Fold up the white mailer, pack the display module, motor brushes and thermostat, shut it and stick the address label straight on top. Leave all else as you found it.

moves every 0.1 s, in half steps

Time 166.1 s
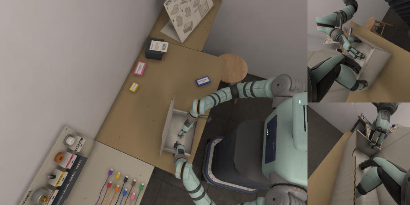C568 R528787317500600499431499428081t513489603i517589604m504589605e600771370 L511773285469595508475500403034t511484604i518438605m504436605e555762208

L488466486496496449500i500491500m500492500e449448504
L478464466506492455500
Rm500495502 L471464440517490464500
L464472416526488476500
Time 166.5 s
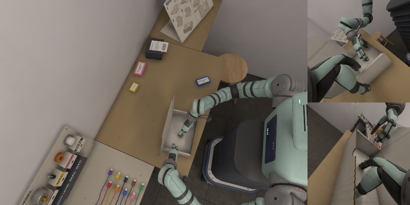C568 R528787317500600499431499428081t513489603i517589604m504590605e600771370 L507766278501599512482512402051t512492604i518429605m504428605e548753204

L455480405531484488500
L435488421534482495500e521512480
L420496454536482498500
L416504503533482499500
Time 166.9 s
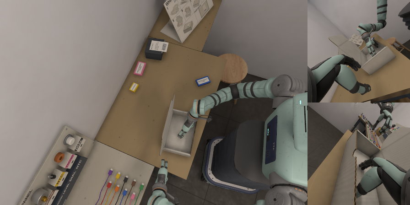C568 R528787316500600499431499428081t513489603i517589604m503589605e600771370 L494763262505593538495538408051t513493604i518429605m504428605e552754199

L427508547526484499500
L468510584513490501500
L508508591503496502500
L530504546501498503500
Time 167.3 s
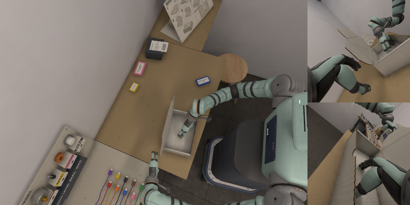C568 R528787317500600499431499428081t513489603i517589604m504589605e600771370 L486765276502587549502549413051t513493604i518429605m504428605e548756211

Rm501496501 L536498498
L540494480500498500500
L545494487i500499500
L550494502500498500500
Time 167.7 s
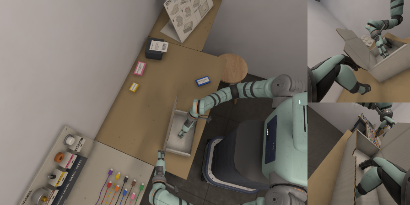C568 R528787316500600499431499428081t513489603i517589604m504589605e600771370 L494764275501587549504549413051t513493604i517429605m504428605e555761206

Rm501496502 L549494516500496500500e531526495
L545494530502496501500
L538494542500494500500i502497500
Rm501496503 L529496548500486500500i502495500
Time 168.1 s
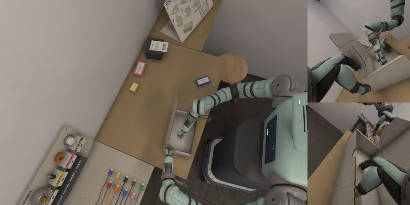C568 R528787316500600499431499428081t513489603i517589604m504589605e600771370 L502763279498587549507549413050t512493604i516432605m504428605e561766206

L519496549500478500500
Rm501497503 L511498548500478500500i501498500
L500498547500478500500i500501500m501495501
L490498540500478500500m500494501
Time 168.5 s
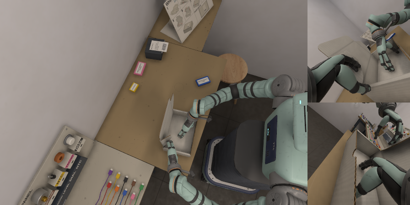C568 R528787317500600499431499428081t513489603i517589604m503590606e600771370 L505763289490587549522550416051t513493604i518427605m504432605e564770211

L485498533498480499500m500494501e503510537
L490498520500488500500
L499498502499500502500m500495500
L508500472499518502500
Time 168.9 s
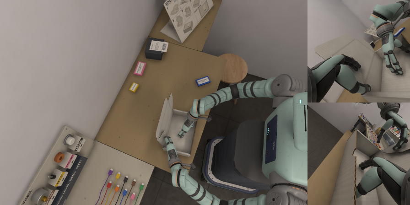C568 R528787317500600499431499428081t513489603i517589604m504590606e600771370 L503763293485587547529549418052t513493604i518428605m504427606e565772215

Rm501496501 L516500447500534500500
L515502429501536498500m499499500
L518500427498530499500m499500500
L540496442488512497500m499502500e510486445
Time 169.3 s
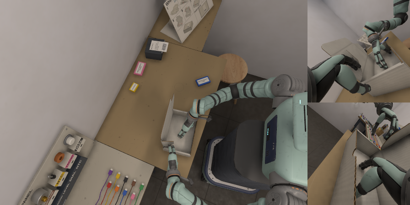C568 R528787317500600499431499428081t513489603i517589604m504589605e600771370 L507763280497587549509549413054t513493604i518428605m503425605e564767203

L552494464479496497500m500503500e518490450
L536494482
hold
L500500500498500499500
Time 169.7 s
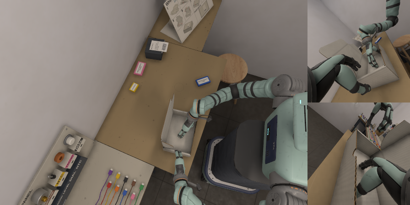C568 R528787317500600499431499428081t513489603i517589604m503590605e600771370 L515762274497591541512541409052t513493604i518428605m503428605e567766196

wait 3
Rm500496503
hold
L502498501
hold
L500498500
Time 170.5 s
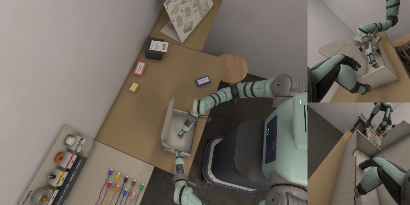C568 R528787317500600499431499428081t513489603i517589604m503590606e600771370 L515763275497592540512540409052t513493604i518428605m503428605e566766196

hold
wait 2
R502480501 Lt500501500i500499500m500499500
R501444503506498494500m501497501 L503498507498500499500t500507500i500493500m500494500
R500406504m500500499 L515498537481496496500t500513500i500488500m500488500
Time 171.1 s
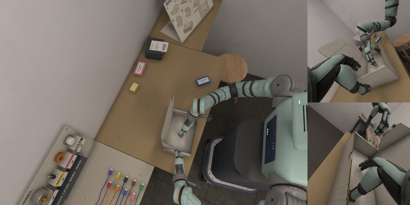C568 R528781317501600501431501427081t513489603i517589604m504587607e597768371 L515763275497592540512540409055t512494604i518427605m503427605e566766196

R503392518498496499500m500503498e454450530 L529498569464494494500t500516499i500485499m500484500e441470532
R508420561491490504500e495470544 L536498584456492495500e427462552
R510458604485482510500e537492555 L536500587459490494500i500494499e423456566
R512482624481478512500e559504554 L531512580464492494500e440466569
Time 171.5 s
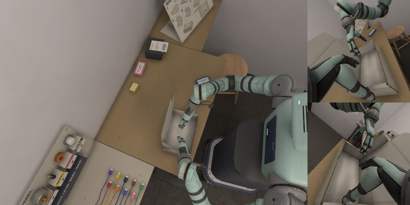C568 R529765329498600495437495422081t513489603i517589604m504589605e595762381 L521764291501599511519511402081t512510603i518412604m503411605e551757206

R511492626480478514500e557502546 L525528567472494497500
R509494625480480514500e548496541 L519544546485496498500
R507494621480480514500e533490534 L511556528
R487494614479486515500e509488520 L508560521
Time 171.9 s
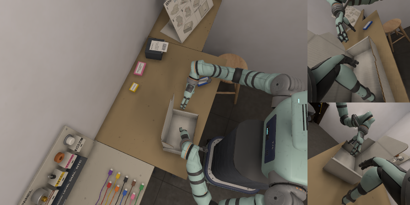C568 R530763356490597478452476416081t513489603i517589604m504589605e606761390 L525773302503600497522496403081t512510603i518411604m503411605e549758217

R462498598476494516500 L506558518
R429502564474504517500 L504550509
R407508519474512517500 L503538502
R419510456482512510500 L501526498
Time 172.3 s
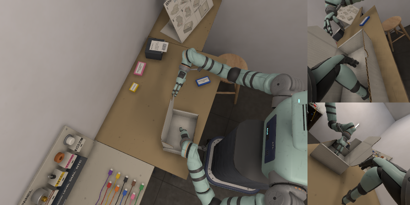C568 R515764370478588459456453424081t513489603i517589604m504589605e598759387 L525785305503600497522497403081t512510603i518411604m503411605e554764219

R446510411 L502518497
R474504431e477514456 L505510496
R493500473 L502512497
L501512498m501502501
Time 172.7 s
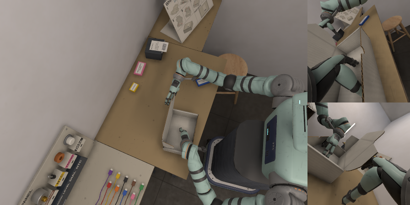C568 R508765358475587457455451426081t513489603i517589604m504589605e593761379 L525787304502600499522499403081t512510603i518411604m503408604e555765218

hold
Lm501503502
hold
hold
Lm501503503
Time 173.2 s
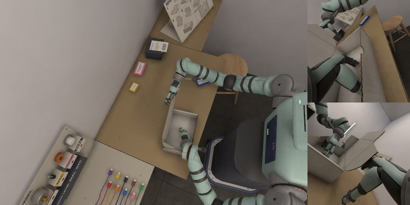C568 R508765358475587457454451426081t513489603i517589604m504589605e593762379 L525787304501600500522500403081t512510603i518411604m503409604e556765218

R503498499 Lm501504503
R504498500
hold
Lm502504502
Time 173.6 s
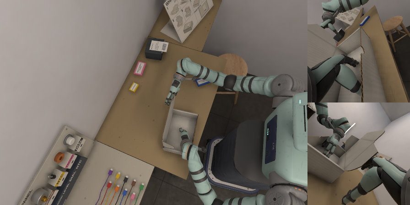C568 R508765358475587457454451426081t513489603i517589604m504589605e594762379 L525787304501600501522500403081t512510603i518411604m503409605e556765218

R500498500
Lm502505502
hold
Lm501505502
hold
hold
Lm501506502
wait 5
R520496505t500504501i500497501m500499500 Lm501506502
R539494509t500511501i500490501m500493500
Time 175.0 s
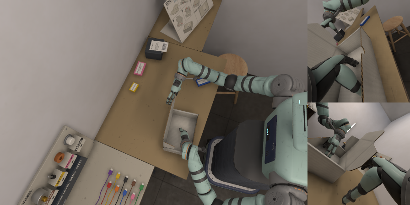C568 R511765358475587457454451426081t513491604i517588605m504589605e595762380 L525787305501600501522500403081t512510603i518411604m503410605e556765218

R547494503t500516501i500485501m500488500 Lm501507502
R548494489t500514500i500487500m500488500
R543494475500502500500t500505500i501496500m500488500
R536494463500504500500t500503500i501496500m500495500
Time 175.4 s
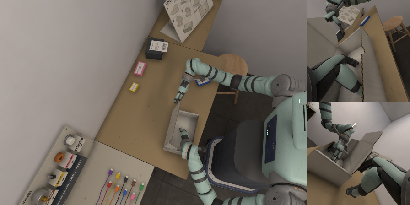C568 R520764356474587458453451427056t513505604i516572605m504575605e604767381 L525787305501600501522500403081t512510603i518411604m504411605e556765218

R524494452499504502500m500495500
R512494444499506502500t500507500i502499500m500501500e508524467
R501496444500512500500t500501500i502503500m500498500e503524460 Lm500504503
R490496447498520499500
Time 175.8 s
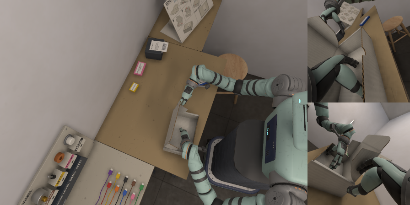C568 R523763346470587460447450431048t513509604i518571605m503568605e608772375 L525787305501600500522500403081t512510603i518411604m503414606e556766218

R482498452500524500500
R476498458503524499500t500499500m501506500 Lm501500502
R472496469501522498500 Lm501499501
R470496480500520500500m501507500 Lm501499501
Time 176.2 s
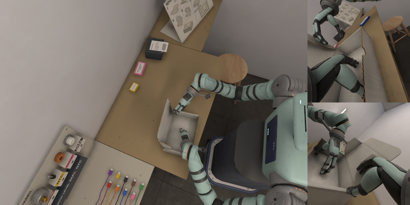C568 R518763338464587466435451442051t513507604i518572605m504569605e608775367 L525786304501600501522500403081t512510603i518411604m504413606e556765218

R481498489502512501500 Lm501499501
R497498498500502500500
R517500518500484500500m499504501e504494521 Lm500498501
R537502536500466500500e511486548
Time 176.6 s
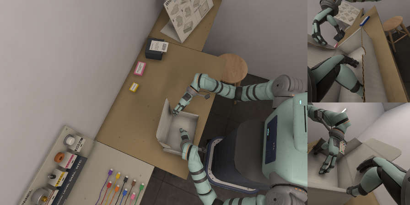C568 R519763340466587465439451438053t513507604i518572605m504574605e607775367 L525787304501600501522501403081t512510603i518411604m504412606e556765218

R549502551500462500500e517480564 Lm500498500
R553502555501470498500m499500500e525480564
R563498535508488491500m500499500e537488550 Lm500497500
R565486504513506487500m500497500 Lm500496501
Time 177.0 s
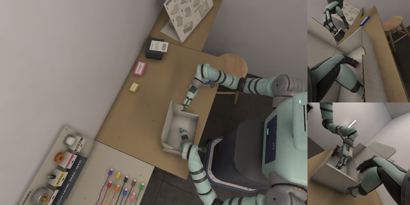C568 R532763348474589463447455428054t513507604i518572605m503575606e613772379 L525787304501600501522500403081t512510603i518411604m504413605e556766218

R539450477503524490500
R509416459489538496500e489498498 Lm500495501
R491402453480544498500e466496487 L500512500
R486400454479546499500e450490486 Lm500495500
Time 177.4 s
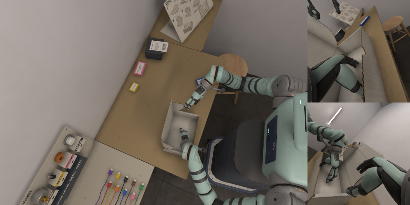C568 R534748341469588465430454446052t513507604i518572605m503572606e613771380 L525787304501600500522500403081t512510603i518411604m504412605e556765218

R471404459481544500500e430480484
R452408464481542500500e411470477 Lm500494500
R437412469481540500500e405462468 Lm500494500
R429418474481538500500e405456459 Lm500493500
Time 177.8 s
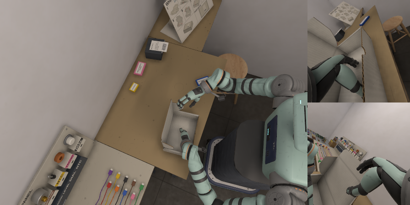C568 R522725332457583466416449482052t513507604i518572605m503572606e594765375 L525787304501600500522500403081t512510603i518411604m504412605e556765218

R427420474483538501500e408450451
R432426478486536501500
R459452487490524501500 Lm499492500
R486484496
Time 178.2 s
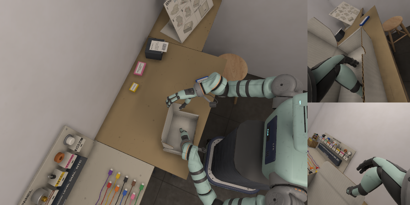C568 R511713327450580468415448504052t513507604i518572605m503572606e578755366 L525787304501600501522500403081t512510603i518411604m504412605e556765218

hold
Lm499492500
hold
hold
R500500504 Lm499491500
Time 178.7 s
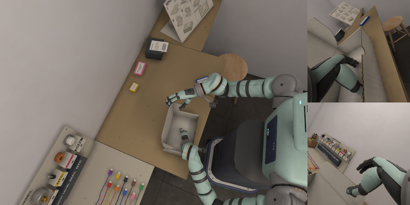C568 R510713327449580468415448504052t513507604i518572605m503572606e578755366 L525787304501600501522500403081t512510603i518411604m504411605e556766218

R499500506
R499500506
Lm499491499
Lm499490499
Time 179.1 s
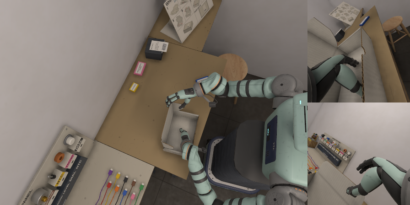C568 R510713328449580468415448504052t513507604i518572605m503572606e578755366 L525787304501600501522500403081t512510603i518411604m503408605e556766218

hold
R496498502 L496510502
R488498504 L488508504m500499500
R476498509 L474508508m500502501
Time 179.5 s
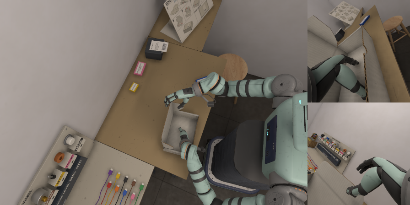C568 R509713328449580468415448504052t513507604i518572605m503572606e578754366 L524787305501600500522500402081t512510603i518411604m504402604e555765219

R461498514 L461506511m499504501
R449500516 L448506513m497506502
R443500517 L440508515i499500500m497508502
R440500518 L437508516m496509502
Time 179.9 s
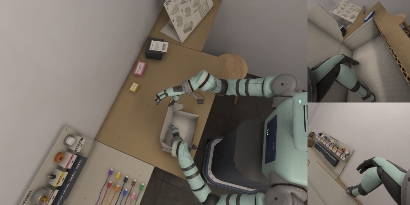C568 R497713332450580468415448504052t513507604i518572605m503572606e576751367 L513787308502600500521500402081t512510603i518411604m507404604e551761224

R440500518 L435510515m496510502
R443498517 L439510512m495509502
R450498514 L447512510m495509503
R461500511 L458512507m495509503
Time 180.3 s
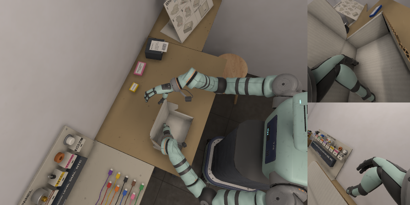C568 R485713335450580468415448504052t513507604i518572605m503572606e572746367 L501787311502600501521500402081t512510603i517411604m507407604e546756230

R474500508 L472514504m494510503
R485500505 L481514500
Lm494509502
Lm494510502
Lm493510502
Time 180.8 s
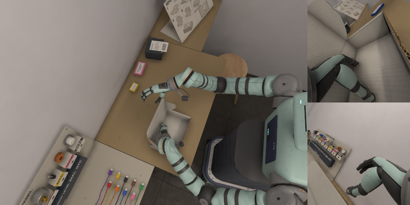C568 R483714335449580468415448504052t513507604i518572605m503572606e571745367 L498787312501600501521501402081t512510603i517411604m506409605e545755233

hold
Lm493511502
Lm492511502
R498498496
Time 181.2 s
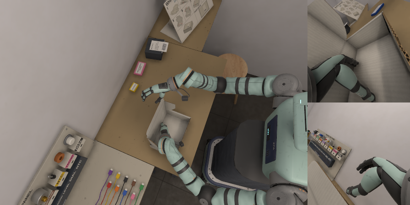C568 R483714335449580468415448504052t513507604i518572605m503572606e571745367 L498787313501600501521501402081t512510603i517411604m504409605e545755233

hold
Lm494512503
hold
hold
L504504498490486497500
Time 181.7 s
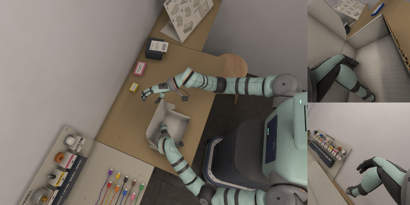C568 R483713335449580468415448504052t513507604i518572605m503572606e571745367 L498787313501600501521501402081t512510603i517411604m503410605e545755233

L511494502490476497500e506506506
L503492507493472496500
L491492511495472497500m498507501
L478494517496476500500m499503500
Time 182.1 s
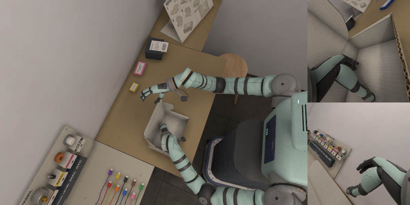C568 R482714335449580468415448504052t513507604i518572605m503572606e571745367 L498786314503600499538498407081t512510603i517411604m498419607e545756234

L467498520497482501500m500500499
L464498521498490499500m502496499
L470498515m503493498
L492496498500508500500m504492498
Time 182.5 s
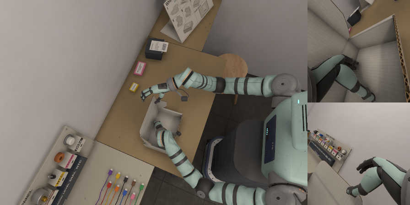C568 R482714335449580468415448504052t513507604i518572605m503572606e571745367 L491786318504600497545496411081t513510603i517411604m500417606e543751241

L517496480502522501500m504493499
L526494472502528501500
L526496469500528500500
L527496470500528500500
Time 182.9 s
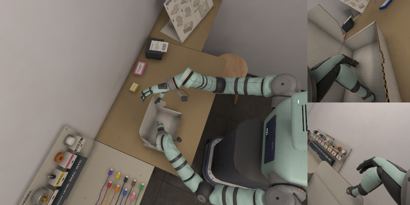C568 R482714335449580468415448504052t513507604i518572605m503572606e571745367 L495785313502600498528497404081t513510603i517411604m503410605e543753236

L525498473501528498500
L515506483501518498500
L506514494
L503516499
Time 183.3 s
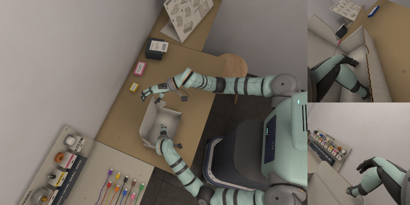C568 R482714335449580468415448504052t513507604i518572605m503572606e571745367 L498786310502600498515498401081t512510603i517411604m503410605e544754232

L503518499
Lm500501501
hold
Lm501502502
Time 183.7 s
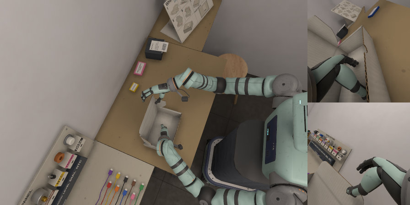C568 R482714335449580468415448504052t513507604i518572605m503572606e571745367 L498787310502600501515500401081t512510603i517411604m503409604e545755232

hold
hold
L503514499
Lm501502502
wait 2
Lm501502503
hold
Lm501503503
R504498498500502500500t500504500i500496500m500496499
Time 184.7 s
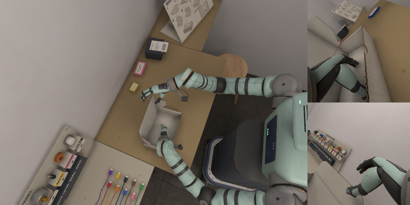C568 R482713335449580468415448504052t513507604i518572605m503572606e571745367 L498787310501600501515501401081t512510603i517411604m503410605e545755231

R516496489500510500500t500505500i500495500m500495499
R519500484500514500500t500505500i500495500m500495500
R500520481t500505500i500495500m500495500
R477536484t500504500i500495500m500495500 Lm502503502
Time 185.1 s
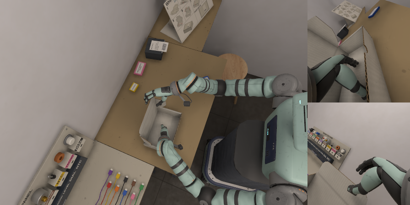C568 R484715331447580472415448510042t513512604i518567605m503567605e572747364 L498787310501600501515501401081t512510603i517411604m503410606e545755231

R472538488500502500500t500504500i500495500m500495500 L502516501
R477532491t500504500i500495500m500495500 Lm502503501
R485524493500500500500t500504500i500495500m500495500
R490516497t500504500i500495500m500495500
